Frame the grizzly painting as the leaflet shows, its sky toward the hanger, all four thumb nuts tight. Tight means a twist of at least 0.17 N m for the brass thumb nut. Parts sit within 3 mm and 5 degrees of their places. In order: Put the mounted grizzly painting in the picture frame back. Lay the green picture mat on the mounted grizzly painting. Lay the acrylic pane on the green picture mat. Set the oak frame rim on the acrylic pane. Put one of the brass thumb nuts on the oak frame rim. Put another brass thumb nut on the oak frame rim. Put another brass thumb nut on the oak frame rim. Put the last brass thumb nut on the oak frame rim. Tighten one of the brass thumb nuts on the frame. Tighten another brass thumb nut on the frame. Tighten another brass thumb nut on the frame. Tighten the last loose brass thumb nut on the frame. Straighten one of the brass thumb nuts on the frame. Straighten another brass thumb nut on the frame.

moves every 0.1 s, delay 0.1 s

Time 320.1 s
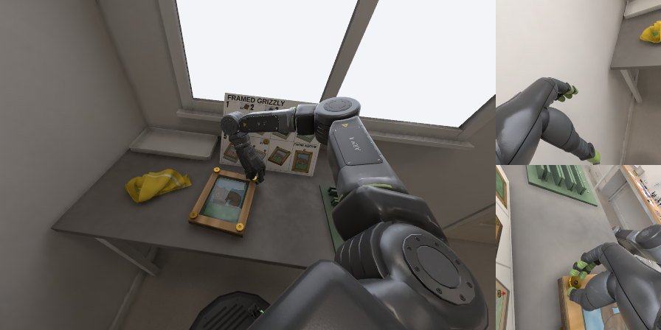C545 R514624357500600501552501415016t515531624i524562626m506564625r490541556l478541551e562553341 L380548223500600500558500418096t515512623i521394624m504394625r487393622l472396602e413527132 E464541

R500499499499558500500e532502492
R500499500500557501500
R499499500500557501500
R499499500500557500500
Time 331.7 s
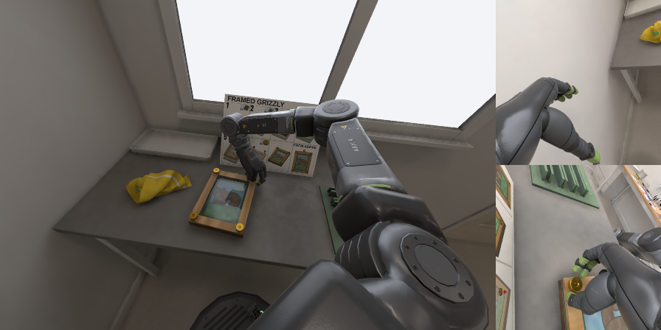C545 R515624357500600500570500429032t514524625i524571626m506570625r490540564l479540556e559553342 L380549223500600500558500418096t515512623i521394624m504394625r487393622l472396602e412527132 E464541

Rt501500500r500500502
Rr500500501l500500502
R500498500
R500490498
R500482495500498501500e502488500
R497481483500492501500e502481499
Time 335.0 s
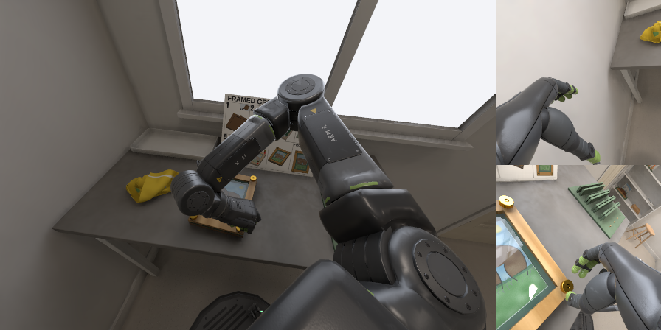C545 R502619307500600500598500518031t515524625i524570625m506570625r490540566l478540559e533542342 L380549223500600500558500418096t515512623i521394624m504394625r487393622l472396602e413527132 E464540

R501511501
R500509501
R501508500
R501505501
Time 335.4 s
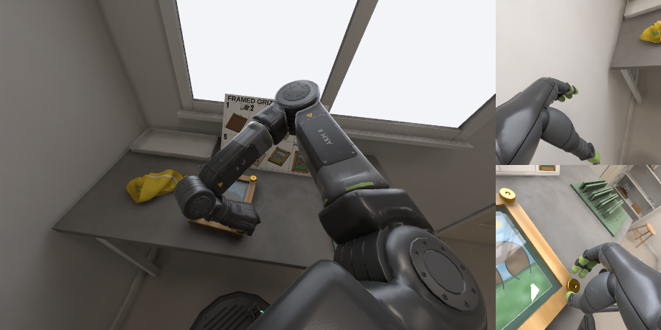C545 R503623308500600500598500518031t515524625i524570625m506570625r490540566l478540559e533545342 L380549223500600500558500418096t515512623i521394624m504394625r487393622l472396602e413527132 E464541

hold
hold
Rt500504500i500498500m500497500
Rt500506500i500496500m500495500
Rm500495500
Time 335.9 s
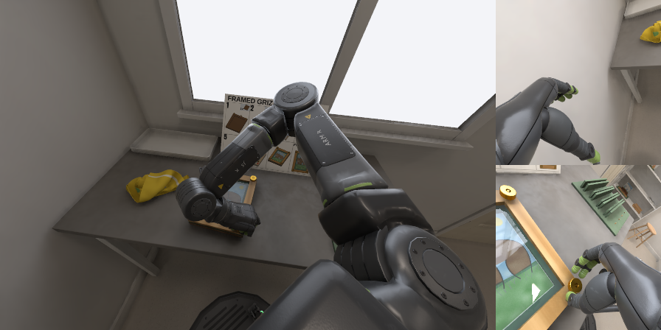C545 R503624308500600500598500518029t515525625i524569625m506568625r490540566l478540559e533545342 L380549223500600500558500418096t515512623i521394624m504394625r487393622l472396602e413527132 E464541

Rt500501500i500496501m500495500
Ri500496500m500495500
Ri500495500m500495500
Ri500494500m500495500
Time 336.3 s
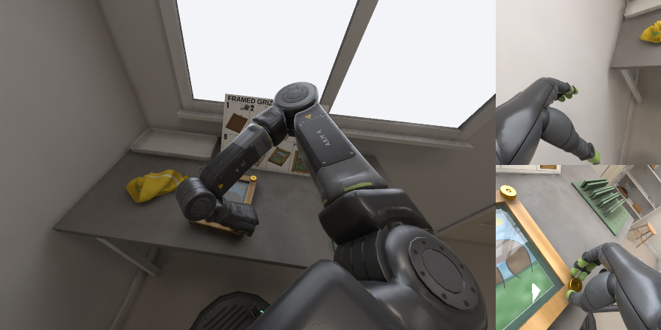C545 R503624308500600500598500518022t515526625i524563625m506562626r490540566l478540559e533545342 L380549223500600500558500418096t515512623i521394624m504394625r487393622l472396602e413527132 E464541

Ri500495500m500500499
Ri500494500
Ri500494499
Ri500494500
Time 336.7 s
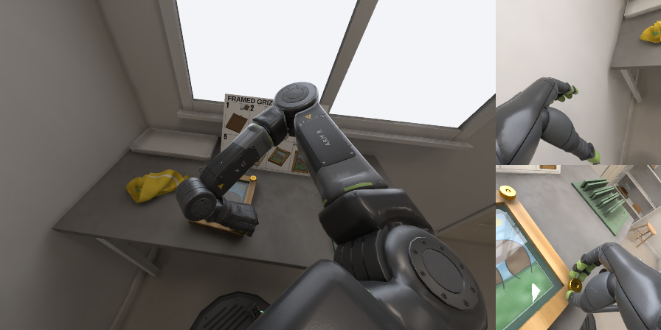C545 R503624308500600500598500518019t515525625i524557626m506562625r490540566l478540559e533545342 L380549223500600500558500418096t515512623i521394624m504394625r487393622l472396602e413527132 E464541

Rt501513497i498495498m500496499r500500499l501500499
Rt502524493i497492496m500491497r500500497l501500498
Rt502525492i497491495m500491496l501500497
R501500500500512500500t503522493r500500497
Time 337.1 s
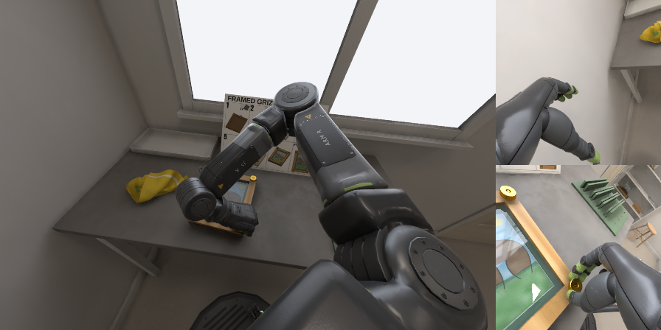C545 R503624308500600500598500518016t515528625i524556625m506561625r490540564l479540558e533545342 L380549223500600500558500418096t515512623i521394624m504394625r487393622l472396602e413527132 E464541

R501500500500533500500t503523493i498490496m499490496r500500497l500500498e515502503
R501499500499544500500t504524492i498489496r500500497l500500498
R501499500499540500500t506527491i497488495m499488495r500500497l500501498
R501499500500526500500t509529489i497488494m500486493r500500497l501501498
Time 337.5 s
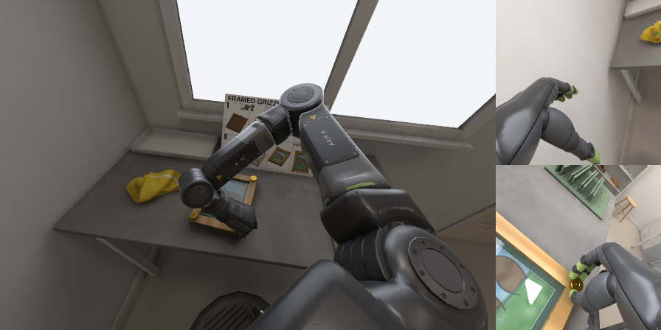C545 R503624308500600500597500475014t510529624i524555625m506562625r490540561l479540555e540546343 L380549223500600500558500418096t515512623i521394624m504394625r487393622l472396602e413527132 E464541

R501499499500512501500t511529489i497489495m500485493l500501498
Rt506527489i497490496m499483492r500501498l500501498
Rt504527490l500501498
R500499499500500500500
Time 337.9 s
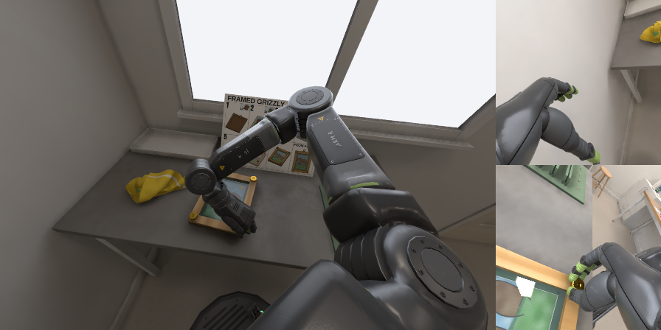C545 R503624308499600500592500460011t516532624i523552624m506562625r490540558l479541552e542547343 L380549223500600500558500418096t515512623i521394624m504394625r487393622l472396602e413527132 E464541

Rt503526490r499501499
Rt502517494i499494497m500488495r500501499
Rt500504499i500498499m500497499r500500501
Rt500499500i500501500m500501500r500499501
Rt500499500i500501500m500501500
Rt500499500i500502500m500502500
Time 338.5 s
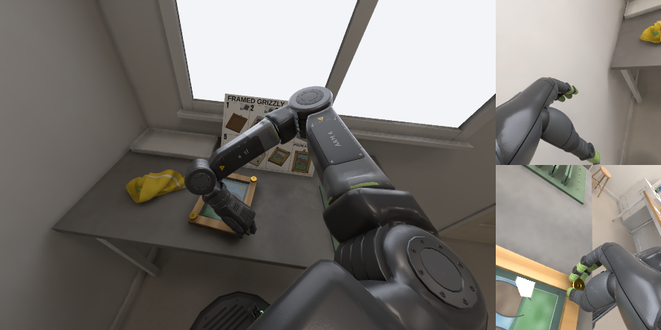C545 R503624308500600500591500460014t516529624i523553624m505563625r490541558l479542551e542547343 L380549223500600500558500418096t515512623i521394624m504394625r487393622l472396602e413527132 E464541

Rt500498500i500503500m500502500
Rt500494500i500511501m500507500r500500502l500499501
Rt500493500i501517501m501507500r500500504l501497503
Rt500497500i500515500m501504500r500499504l500498505
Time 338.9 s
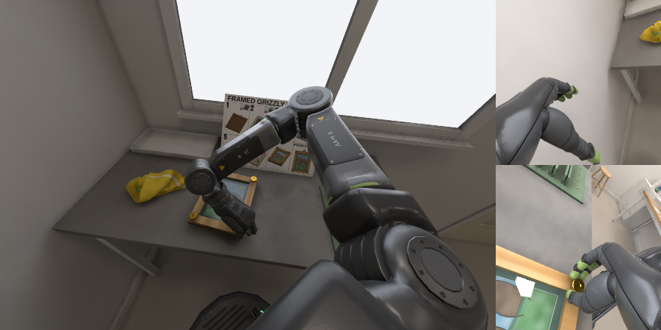C545 R503624308500600500591500460028t515524624i523564625m505570625r490540560l479540553e542547343 L380549223500600500558500418096t515512623i521394624m504394625r487393622l472396602e413527132 E464541

Ri500506500m501500500r500498503
R501497501r500500502
R501491501i500498500r500500502l500500502
R501486500
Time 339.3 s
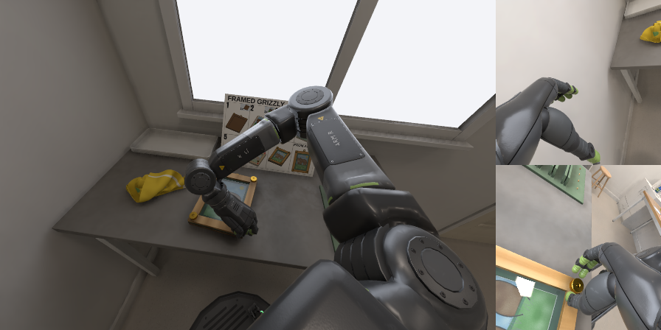C545 R503623308500600500592500460032t515524624i523570625m506570625r490539563l478539557e542546343 L380549223500600500558500418096t515512623i521394624m504394625r487393622l472396602e413527132 E464541

R500487497r500500502l500500502
R499491495
R499495496r500501501
Rr500501501l501500501
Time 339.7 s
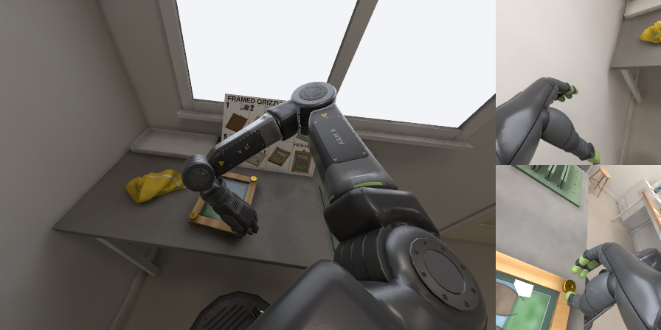C545 R502619306500600500592500460031t515524624i523570625m506570625r490540565l478539559e542544343 L380549223500600500558500418096t515512623i521394624m504394625r487393622l472396602e413527132 E464541

hold
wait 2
R501506501
R501511501
R501513501
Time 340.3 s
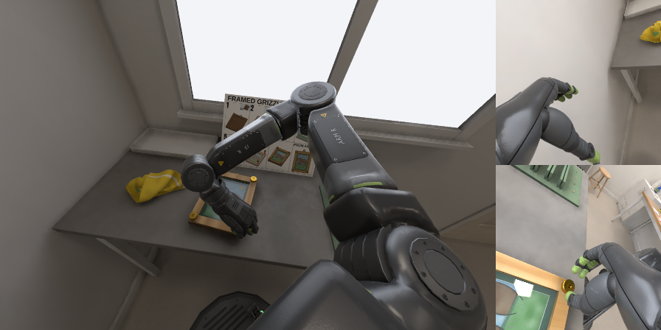C545 R502620306500600500592500460031t515524624i523570625m506570625r490540566l479539559e542545343 L380549223500600500558500418096t515512623i521394624m504394625r487393622l472396602e413527132 E464540

R501511501
R501507501
hold
hold
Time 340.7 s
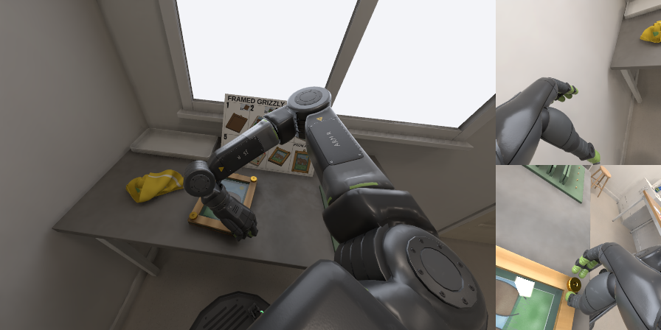C545 R502624306500600500592500460031t515524624i523570625m506570625r490540566l479539559e541547343 L380549223500600500558500418096t515512623i521394624m504394625r487393622l472396602e413527132 E464541

hold
R501499500500476500500e484494498
R501499500500454500500
R500499500500453500500
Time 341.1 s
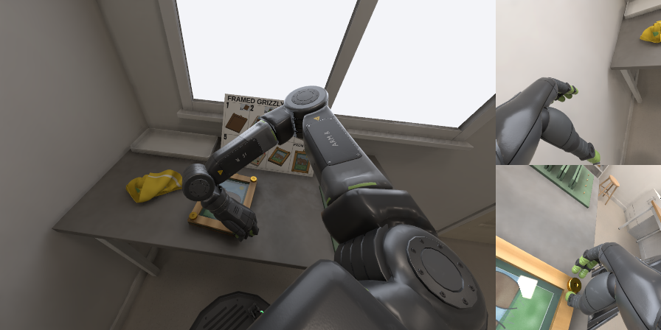C545 R502624306499600500599501489031t515524624i523570625m506570625r490540566l479539559e535546342 L380549223500600500558500419096t515512623i521394624m504394625r487393622l472396602e412527132 E464540

R499500501500469500500
R500500501500485500500
hold
R501499501
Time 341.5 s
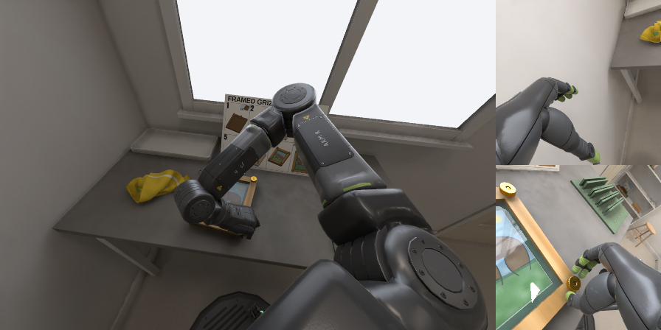C545 R502625306500600499598500518031t515524624i523570625m506570625r490540566l479539559e532545342 L380549223500600500558500418096t515512623i521394624m504394625r487393622l472396602e413527132 E464541

hold
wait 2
R501500501
R501500502t500502500i500499500m500497500
Rt500505500i500497500m500495500
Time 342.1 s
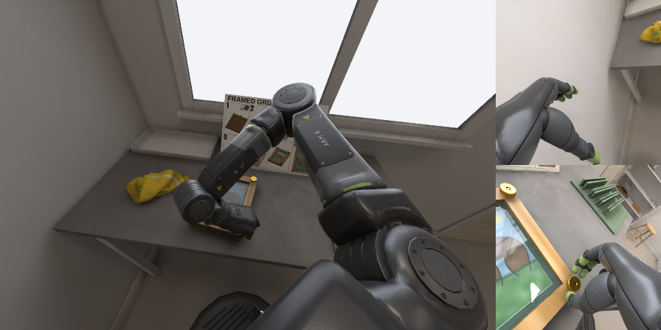C545 R502624306500600499598500518031t515524624i523570625m506570625r490540566l479539559e532545342 L380549223500600500558500418096t515512623i521394624m504394625r487393622l472396602e413527132 E464541

Ri500497500m500495500
Rt499504500i500497500m500495500
Rt500499500i500497501m500495500
Ri500497501m500495500
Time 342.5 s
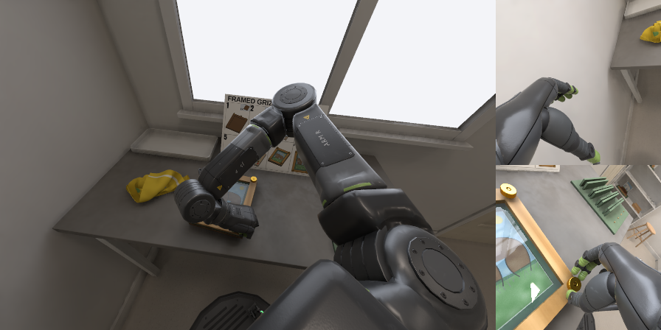C545 R502624307500600499598500518023t515527625i523566625m506563625r490540566l479539559e532545342 L380549223500600500558500418096t515512623i521394624m504394625r487393622l472396602e413527132 E464541

Ri500495500m500495500
Ri500493500m500499500
Ri500494500
Ri500494500
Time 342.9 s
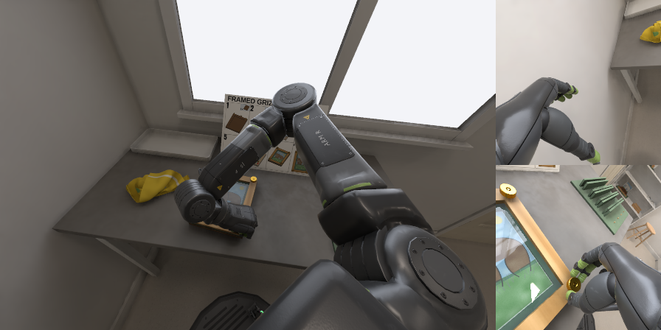C545 R502624307500600499598500518020t515525625i523560626m506560626r490540566l479539559e532545342 L380549223500600500558500418096t515512623i521394624m504394625r487393622l472396602e413527132 E464541

Rt500511498i499495498m500494498r500500499l500500499
Rt501522494i498490495m500489495r500500497l500500497
Rt502529490i497486494m499485493
Ri498486494r500500497l501500497
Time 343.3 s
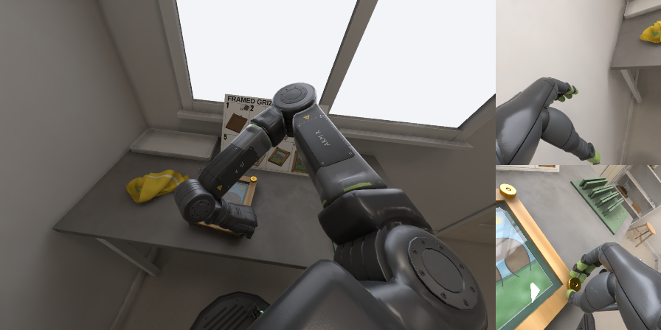C545 R502624306500600499598500517016t515528624i523559625m506559625r490540564l479539558e532545342 L380549223500600500558500418096t515512623i521394624m504394625r487393622l472396602e413527132 E464541

R501499501500509500500t501518494i498490496m500491495r500500497l501501498
R502499501500527500500m501491496l501501498e512501502
R501499501500537500500r500500497l500500498
R501499500500536500500t504519494m500491496l500500498
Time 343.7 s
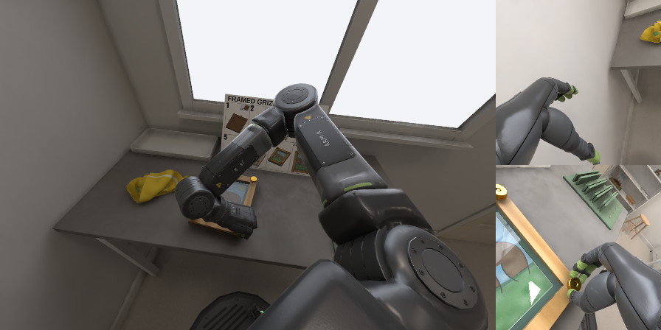C545 R503624307500600500600500495016t512528624i524558625m506559625r491540561l479540555e536546343 L380549223500600500558500418096t515512623i521394624m504394625r487393622l472396602e413527132 E464540

R501499500500525500500t508522493i498490496m500489494r500501497l500500498
Rt510525492i498489496m499487494l500501498
Rt511527490i498488495m499486493
Rt512527490r499501499l500501499
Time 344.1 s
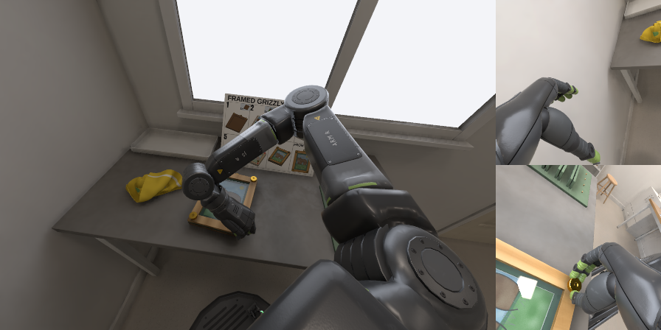C545 R502624306500600500594500467015t509528623i523558625m506559625r491541558l479541552e539547343 L380549223500600500558500418096t515512623i521394624m504394625r487393622l472396602e413527132 E464541

Rt513527490r499501499l500501499
R501499501500503501500
R501499501500515501500
R501499502499526500500t514527490r500501499
